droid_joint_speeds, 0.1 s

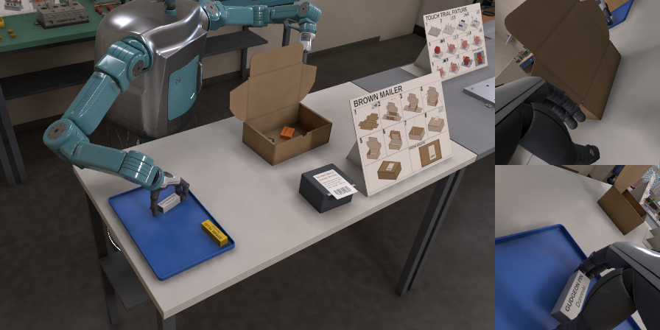R joints -1 63 24 96 102 -94 -76, 374 -461 18, 0 0 -100, 24 97 0, 80, tips 15 -1 124, 21 94 125, 4 95 125. L joints 59 70 -31 104 112 -75 -44, 480 298 149, 6 -16 -99, -33 93 -17, 36, tips 15 -21 125, 21 -72 126, 4 -72 125. Torso joints 220. Base. Camera 946 -1275 905, -31 74 -60, 90 42 6

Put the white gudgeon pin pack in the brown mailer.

[0.00, 0.00, 0.00, 0.00, 0.00, 0.00, 0.00, 0.22, -0.001, 0.025, 0.001, 0.001, -0.048, -0.006, 0.000, -0.041, 0.003, 0.00, 0.00, 0.00, 0.00, 0.00, 0.00, 0.00, 0.62, 0.000, 0.000, 0.000, 0.000, 0.000, 0.000, 0.000, 0.000, 0.000, 0.000, 0.000, 0.000, 0.00]
